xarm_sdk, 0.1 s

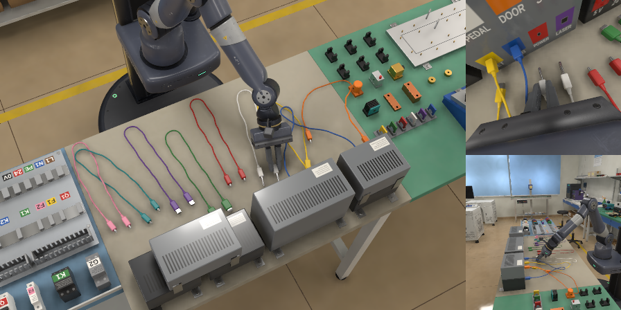R 653 96 19, 62 -15 -77, -23 -97 0, 13. Base. Camera 1267 -398 1503, -42 24 -88, 46 89 2
arm.set_servo_cartesian([653.1, 95.6, 19.2, -180.0, -39.9, -13.4])
arm.set_gripper_position(98)
base.move(0.0, 0.0, 0.0)

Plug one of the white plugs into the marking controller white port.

arm.set_servo_cartesian([646.3, 100.3, 51.9, -180.0, -39.9, -11.1])
arm.set_gripper_position(0)
